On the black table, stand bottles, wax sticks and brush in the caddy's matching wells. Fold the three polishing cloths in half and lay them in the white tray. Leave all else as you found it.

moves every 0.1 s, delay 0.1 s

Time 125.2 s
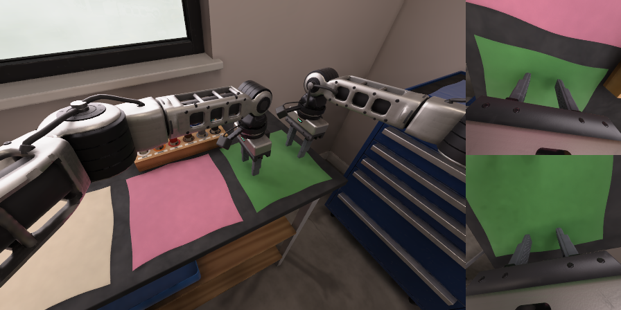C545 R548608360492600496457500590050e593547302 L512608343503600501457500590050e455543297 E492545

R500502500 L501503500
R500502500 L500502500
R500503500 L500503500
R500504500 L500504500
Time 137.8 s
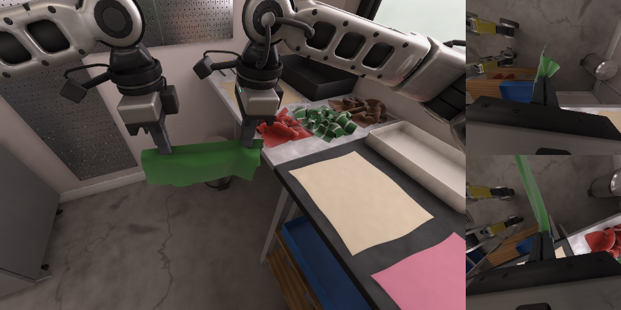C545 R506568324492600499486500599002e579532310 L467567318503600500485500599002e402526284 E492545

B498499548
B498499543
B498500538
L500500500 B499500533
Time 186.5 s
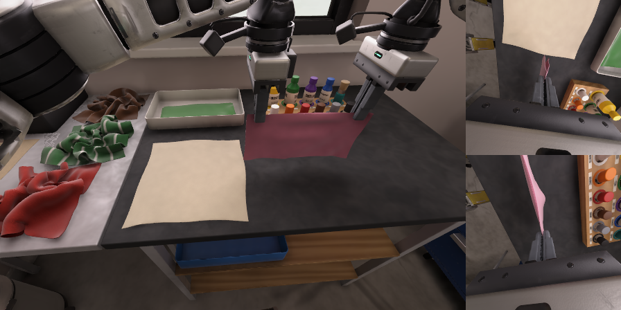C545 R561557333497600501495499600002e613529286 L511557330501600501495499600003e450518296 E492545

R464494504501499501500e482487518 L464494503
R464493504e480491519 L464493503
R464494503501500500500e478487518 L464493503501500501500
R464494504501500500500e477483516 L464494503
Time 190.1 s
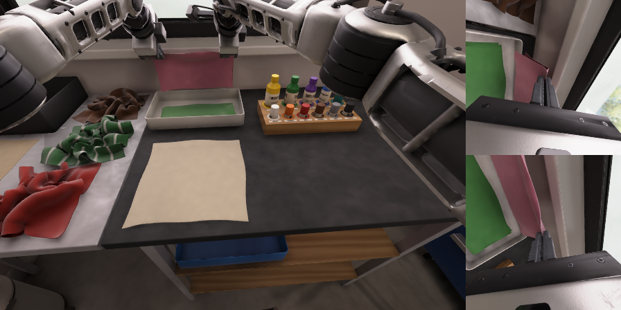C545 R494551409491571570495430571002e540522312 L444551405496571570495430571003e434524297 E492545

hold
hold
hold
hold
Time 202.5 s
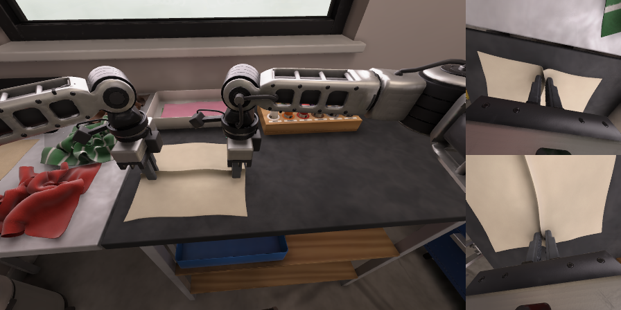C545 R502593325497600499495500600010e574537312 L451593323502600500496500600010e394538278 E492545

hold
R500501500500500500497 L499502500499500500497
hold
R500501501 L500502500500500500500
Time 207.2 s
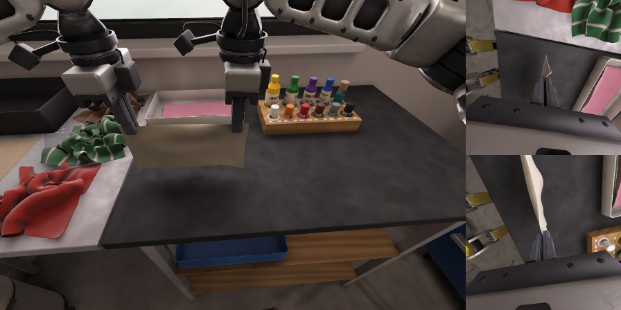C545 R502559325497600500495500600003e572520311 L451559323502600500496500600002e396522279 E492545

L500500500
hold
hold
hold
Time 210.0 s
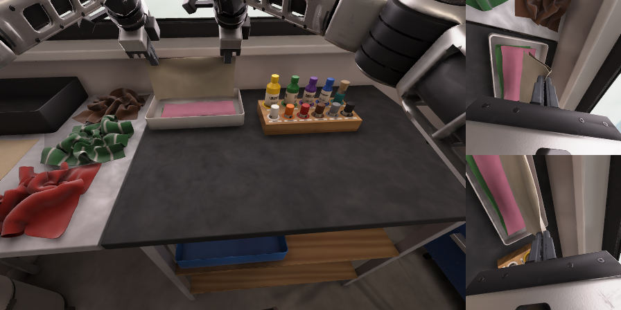C545 R495550393493582557494443582003e550518313 L445550390498582557494443582002e421521293 E492545

R498503527510500501500 L499502526510500501500
R499502519507500501500 L499501519507500500500
R498501511504500500500 L499501512505500500500
R499500505502500500500
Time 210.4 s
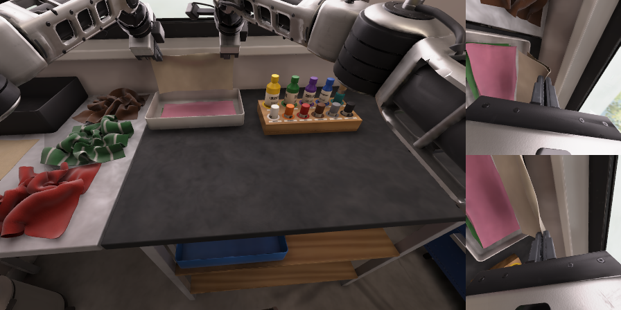C545 R494551405492573568495432573003e544521313 L444551401496574568495432573002e427524295 E492545

hold
L500500500
hold
hold
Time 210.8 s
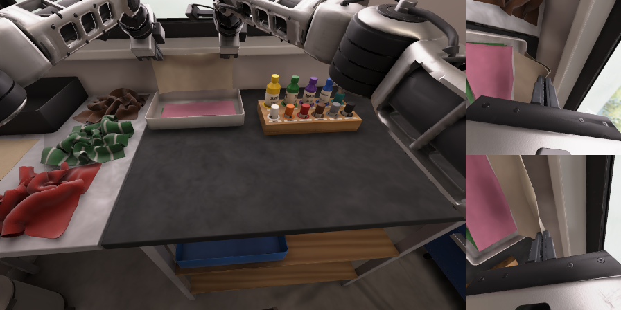C545 R494551406492572569495431572003e543521312 L444551402496572569495431572002e428524296 E492545

hold
hold
hold
hold
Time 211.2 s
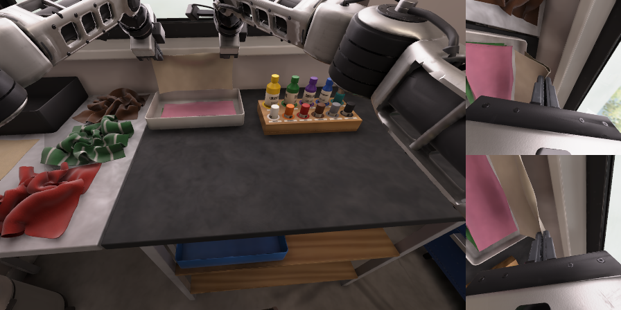C545 R494551406492572569495431572003e543521312 L444551402496572569495431572002e428524296 E492545

hold
hold
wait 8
R500502501 L500501500
R500504501 L500503501
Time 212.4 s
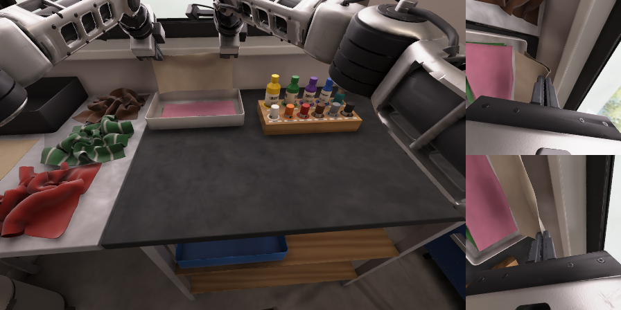C545 R494551406492572569495431572003e543521312 L444551402496572569495431572002e428524296 E492545

R500507500 L500507501
R500510500 L501510501e499501500
R500512501 L500512501
R499514501 L500513501
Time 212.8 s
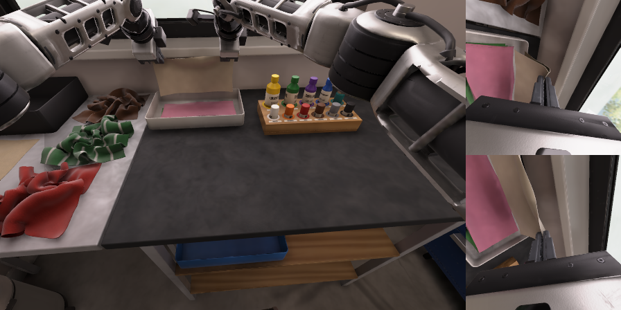C545 R494554406492572569495431572003e544523313 L444554403496572569495431572002e428525296 E492545

R499514502501499500500 L500515503501500499500
R499514504502499500500 L500513505502500500500
R500513505502500501500 L500513504502500500500
R500513503 L500513502
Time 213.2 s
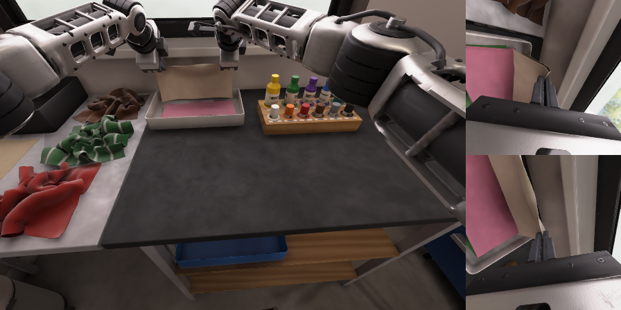C545 R494560407491571570494430571003e544526313 L444560404497571570495430571002e428528296 E492545

R500512498499500500500 L500512498499500500500
R500511492497500499500 L501511492496500500500
R501511489496500499500 L501511489495500500500
R501511489495500500500 L500511488495500499500
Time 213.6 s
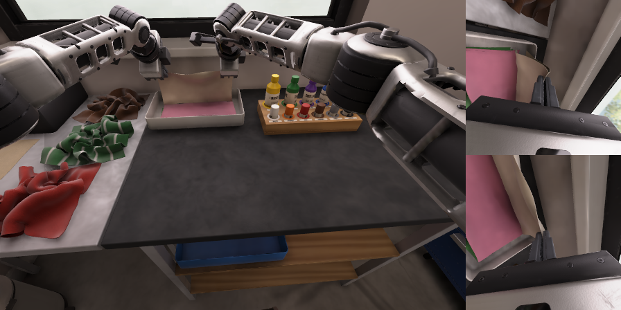C545 R494565407491572569495431572003e545528313 L444565403497572569495431572002e427530296 E492545

R501511489494500500500 L500511488495500499500
R501511488493500500500 L501510488493500499500
R501511487493500499500 L501511488493500500500
R501511487493500499500 L502511487493500500500
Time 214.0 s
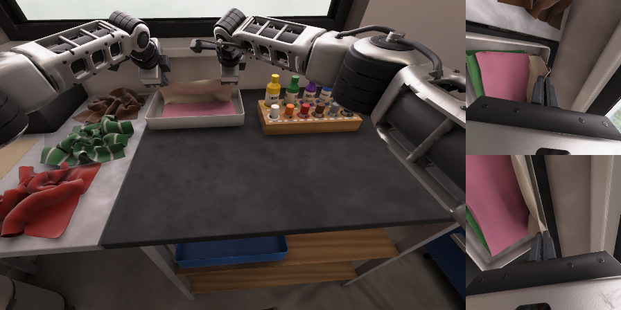C545 R494570402491578562494437578003e547529314 L445570398498578563494437578002e424532295 E492545

R501510487493500500500 L500511487493500500500
R501510487493500500500 L501510488493500499500
R501511488493500499500 L501510488493500499500
R500511488493500499500 L501510487493500500500
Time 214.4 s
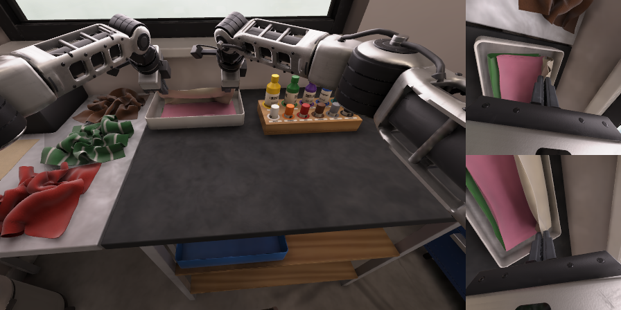C545 R495574396492584554494445584003e549530314 L445574392498584554493446584002e422533295 E492545

R500510487494500500500 L501510487494500500500
R501510487495500500500 L501510488495500500500
R501510488495500500500 L500511488495500499500
R501510488494500500500 L501511488495500499500
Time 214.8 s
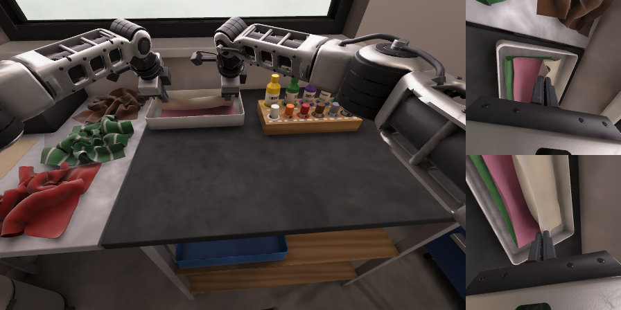C545 R495579391493588547493453588003e550531314 L445579387498588547493453588002e421534294 E492545

R501511488494500499500 L501510488495500500500
R501511488495500499500 L501510488495500500500
R500510489496500500500 L500509489495500500500e497499499
R501508491496500500500 L500508491496500500500
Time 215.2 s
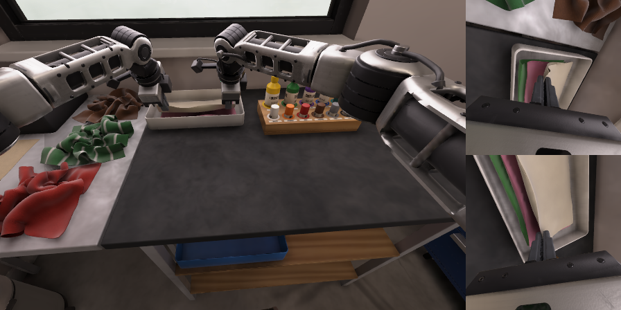C545 R495583385493592539493460591003e551533314 L446583382499592540493460591002e418535293 E492545

R501505494497500500500 L501505494497500499500
R500503496498500500500 L501504496
L500501498499500500500
hold
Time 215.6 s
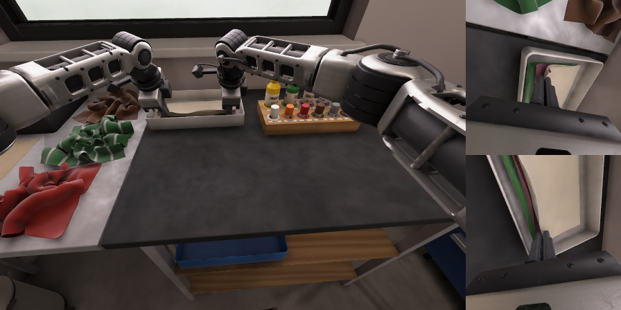C545 R496586383493593535493464593003e552534314 L446586379500593536493464593002e418536293 E492545

hold
hold
R500500500500500500515 L500500500500500500515
hold
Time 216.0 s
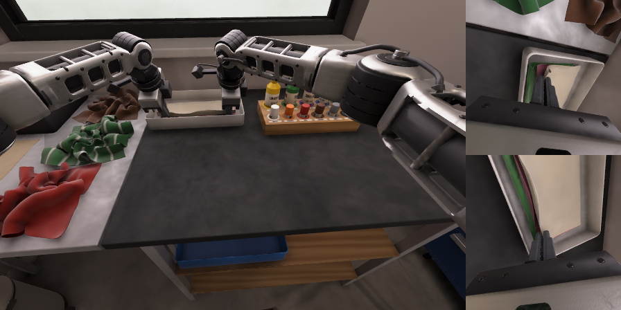C545 R496586382493593535493464593003e552534314 L446586379499593536493464593005e418536293 E492545

hold
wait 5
R500499500 L500499500
R500496500 L500497500
R501492499499500499500 L500492500499500500500
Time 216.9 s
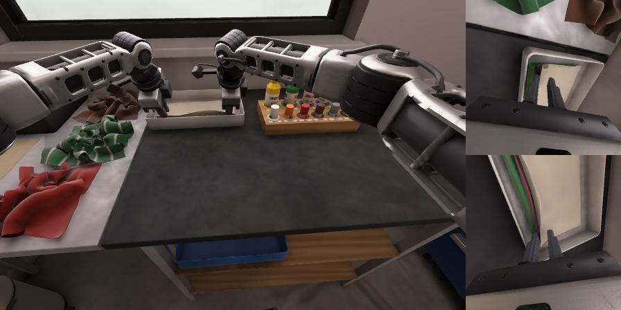C545 R496586382493593535493464593018e552534314 L446586379499593536493464593017e418536293 E492545

R501488499497500499500 L500487499497500500500
R500484498497500500500 L500483498497500500500
R500481496497500500500 L500481496496500500500
R500479494496500499500 L500480494496501500500
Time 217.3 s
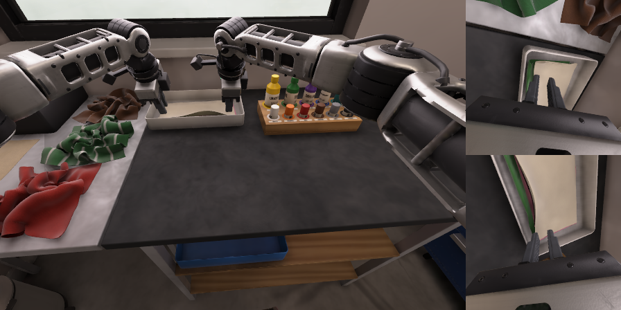C545 R496580382494595532493468594018e551531314 L446580378499595532493468594017e419533293 E492545

R500479492495500499500 L500480492496500500500
R500480491496500500500 L500480491496500500500
R501480491496500500500 L501480491496500499500
R501482491496500500500 L501482491496500500500
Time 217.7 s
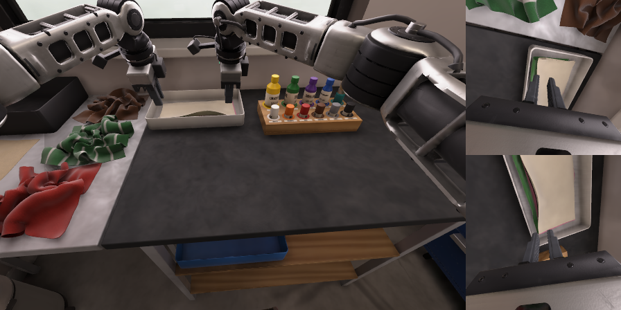C545 R496571378495596526493474596018e550527314 L446571374500596526493474596017e420528294 E492545

R500483492496500499500 L500483492496500500500
R500487494 L500487494497500500500
R500491496498500500500 L500491496498500500500
R501496498 L500496498
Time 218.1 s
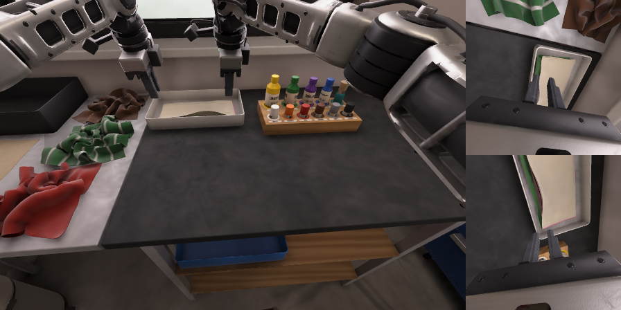C545 R496565375496598521492478597018e549523313 L446565371500598522493478597017e420525294 E492545

hold
R500500500 L500500500
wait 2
R498501501501500500495 L499500496500500500540
R496503502502500501500 L498499490499500500540
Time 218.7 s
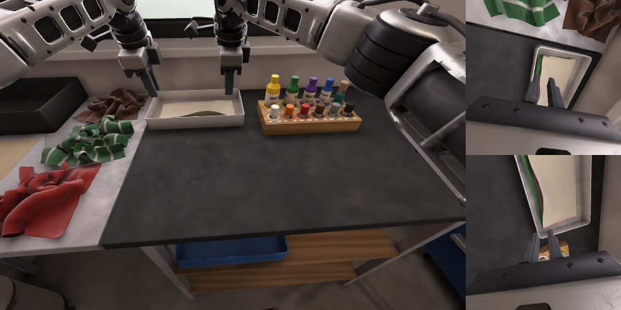C545 R496564375495598520492479598018e549522313 L446564371500598521493479598017e421524293 E492545

R492505505503500502495 L496498481498500500540e480497491
R489507508505499503496 L495497474497500500523
R486509510506498504500 L493496467496500500500
R485510511506499504497 L492495463496500500500
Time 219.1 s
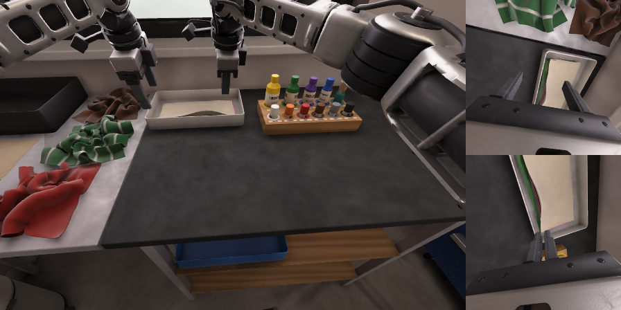C545 R493566377492597525493474596007e548523313 L445563364500598519493481598080e413523290 E492545

R484510511507499505500 L492495461496500500500
R484510511507499505500 L492495460495500499500
R485510511507498505500 L492495460495500500500
R486510511508498504500 L492495460495500500500e478498482
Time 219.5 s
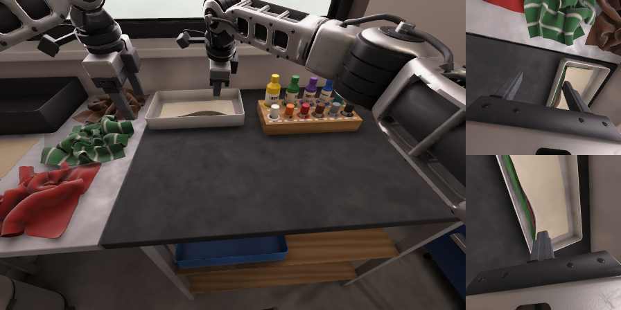C545 R486570382485593534493465593000e546527314 L442561347500599513493487599080e401524283 E492545

R487512509506499503500 L492495461495500500500e479497481
R489513508504500503500 L492495460495499500500
R492516507 L492495460495499500500
R494518506 L492495461496500500500
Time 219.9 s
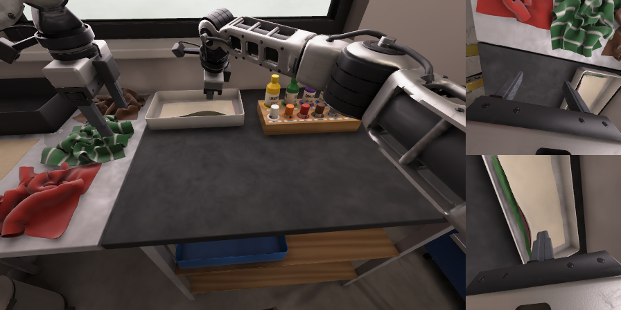C545 R481575386480589541493457590000e544531314 L438559330500600507492493599080e392524275 E492545

R495517504 L493495465496500500500e485492480
R497516503 L494495470496500499500e487488480
R498511502 L496496479497500499500
R499507501 L497498487498500500500
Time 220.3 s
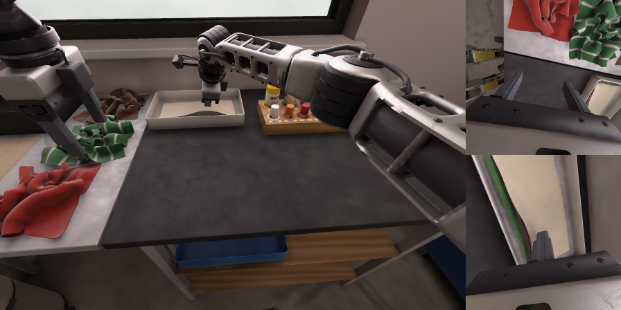C545 R479583388480589542494456590000e540534313 L435557315500600502492498600080e385521266 E492545

R499504500 L499499494
R500502500 L500500498
R500503499
R500505499
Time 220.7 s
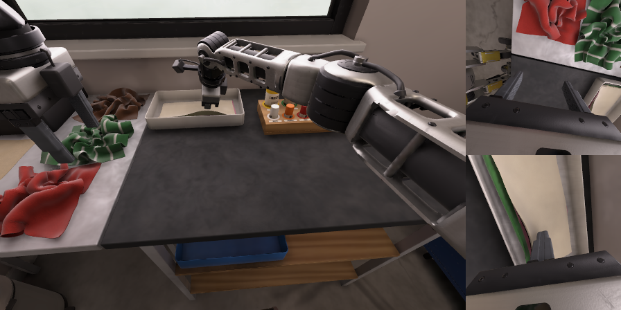C545 R478585388480589542494456590000e539535313 L435556311500600500492500600080e383521264 E492545

R500506498
R500505496
R501505494
R501504493
